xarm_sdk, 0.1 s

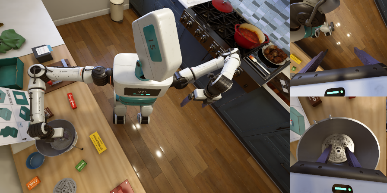R 349 -492 117, 0 2 -100, -9 100 2, 56. L 212 308 389, 0 0 -100, 0 100 0, 128. Base. Camera 485 -107 1089, -41 16 -90, 4 99 16
right.set_servo_cartesian([348.7, -492.2, 116.8, 178.9, 0.2, -174.6])
right.set_gripper_position(372)
left.set_servo_cartesian([211.8, 308.0, 389.0, -179.9, 0.1, -179.8])
left.set_gripper_position(850)
base.move(0.0, 0.0, 0.0)

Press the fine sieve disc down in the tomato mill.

right.set_servo_cartesian([332.3, -501.7, 110.6, 178.0, -0.2, -177.3])
left.set_servo_cartesian([211.7, 307.3, 389.1, -179.9, 0.1, -179.9])
base.move(0.1, 0.2, 0.1)
